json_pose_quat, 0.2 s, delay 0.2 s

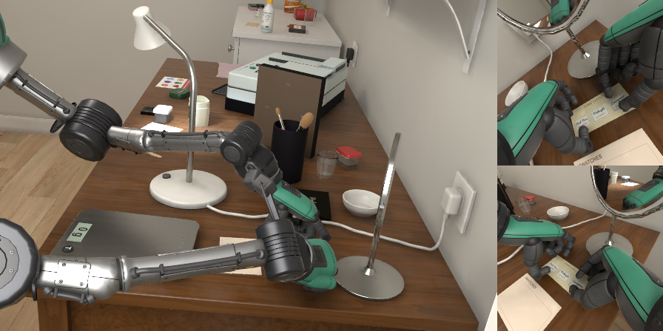R 696 9 13, -24 58 -78, 92 39 1, 6, tips 18 32 123, 16 61 124, 6 44 72, -10 41 64, -21 40 58. L 704 83 -3, 1 -7 -100, -100 -2 0, 26, tips 16 -18 106, 16 -76 107, 6 -43 74, -9 -40 66, -21 -39 60. Base. Camera 575 -746 529, 4 91 -41, 100 0 9
{"right": {"position": [0.696, 0.009, 0.013], "rotation": [0.274, -0.518, -0.788, -0.189], "gripper": 0.006, "thumb": [0.018, 0.032, 0.123], "index": [0.016, 0.061, 0.124], "middle": [0.006, 0.044, 0.072], "ring": [-0.010, 0.041, 0.064], "little": [-0.021, 0.040, 0.058]}, "left": {"position": [0.704, 0.083, -0.003], "rotation": [0.024, 0.713, -0.701, 0.028], "gripper": 0.026, "thumb": [0.016, -0.018, 0.106], "index": [0.016, -0.076, 0.107], "middle": [0.006, -0.043, 0.074], "ring": [-0.009, -0.040, 0.066], "little": [-0.021, -0.039, 0.060]}, "base": [0.000, 0.000, 0.000]}

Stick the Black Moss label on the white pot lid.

{"right": {"position": [0.695, 0.009, 0.006], "rotation": [0.274, -0.519, -0.788, -0.185], "gripper": 0.012, "thumb": [0.015, 0.028, 0.124], "index": [0.015, 0.065, 0.125]}, "left": {"position": [0.710, 0.083, -0.005], "gripper": 0.027, "thumb": [0.016, -0.018, 0.107], "little": [-0.020, -0.039, 0.060]}}
